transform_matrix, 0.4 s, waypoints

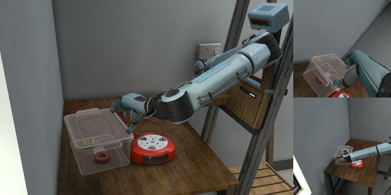R 723 299 958, 33 -47 -82, 47 -67 57, 49, tips 15 3 124, 15 90 125, 6 44 74, -10 40 66, -22 39 60. Camera 841 1134 1367, -22 -90 -37, -97 24 0
matrix: 0.822 0.467 0.326 0.723 0.570 -0.674 -0.470 0.299 0.000 0.572 -0.820 0.958; gripper: 0.049; thumb: 0.015 0.003 0.124; index: 0.015 0.090 0.125; middle: 0.006 0.044 0.074; ring: -0.010 0.040 0.066; little: -0.022 0.039 0.060

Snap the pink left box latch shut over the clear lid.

done
